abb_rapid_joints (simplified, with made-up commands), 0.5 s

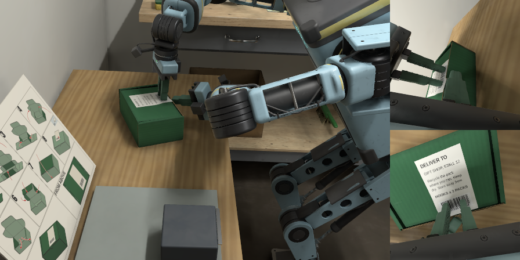R joints 130 14 -104 84 95 -76 51, 561 -35 811, 6 2 -100, 31 -95 0, 20. L joints 113 20 -118 118 -16 -72 33, 518 -39 790, 84 -48 -26, -34 -10 -93, 0. Torso joints 309. Base. Camera 496 1166 1450, -3 -84 -54, -100 0 5
T_ROB_R: MoveAbsJ [130.5,14.4,-104.2,84.0,95.4,-76.3,50.7], v10, fine, tool0;
T_ROB_R: g_MoveTo 20.2;
T_ROB_L: MoveAbsJ [112.7,19.7,-117.8,118.1,-16.1,-71.6,33.3], v10, fine, tool0;
T_ROB_L: g_MoveTo 0.0;
Set_torso [309.1];
Set_base [0.0,0.0,0.0];

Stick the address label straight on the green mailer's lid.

T_ROB_R: MoveAbsJ [130.5,14.1,-104.2,83.9,95.5,-76.6,50.7], v10, fine, tool0;
T_ROB_L: MoveAbsJ [112.8,19.7,-118.4,121.1,-16.4,-74.7,33.0], v40, fine, tool0;
Set_base [0.0,0.1,0.0];
